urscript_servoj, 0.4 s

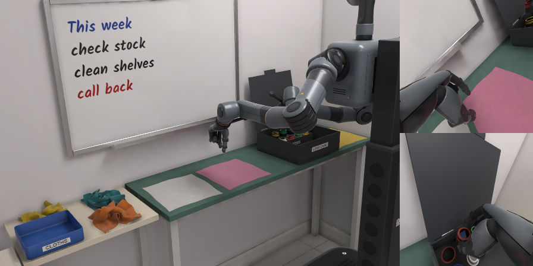R joints 14 0 -56 97 -37 -100 116, 495 32 163, 40 20 -90, 55 -83 6, 15, tips 16 25 123, 25 69 125, 6 45 63, -13 42 57. L joints -33 57 13 122 59 -48 -2, 417 448 142, 2 -1 -100, -98 20 -2, 20, tips 17 -21 124, 26 -71 125, 6 -44 75, -13 -40 67. Torso joints 718. Base. Camera -890 1463 740, 78 -54 -30, -58 -81 -5
servoj([0.2399, -0.0022, -0.9766, 1.6989, -0.6435, -1.7409, 2.0325]) # right
rq_move(214) # right
set_thumb([0.016, 0.025, 0.123]) # right
set_index([0.025, 0.069, 0.125]) # right
set_middle([0.006, 0.045, 0.063]) # right
set_ring([-0.013, 0.042, 0.057]) # right
servoj([-0.5785, 1.0017, 0.2347, 2.1298, 1.0311, -0.8420, -0.0286]) # left
rq_move(202) # left
set_thumb([0.017, -0.021, 0.124]) # left
set_index([0.026, -0.071, 0.125]) # left
set_middle([0.006, -0.044, 0.075]) # left
set_ring([-0.013, -0.040, 0.067]) # left
set_torso([0.718])
set_base([0.000, 0.000, 0.0000])

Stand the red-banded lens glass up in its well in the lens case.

servoj([0.3075, -0.0261, -1.0338, 1.4933, -0.5854, -1.6662, 2.1976]) # right
rq_move(254) # right
set_thumb([0.019, 0.039, 0.120]) # right
set_index([0.025, 0.055, 0.121]) # right
servoj([-0.5797, 1.0006, 0.2339, 2.1293, 1.0308, -0.8400, -0.0302]) # left
set_index([0.025, -0.070, 0.125]) # left
set_ring([-0.013, -0.040, 0.066]) # left
set_torso([0.719])
set_base([0.000, 0.000, 0.0003])
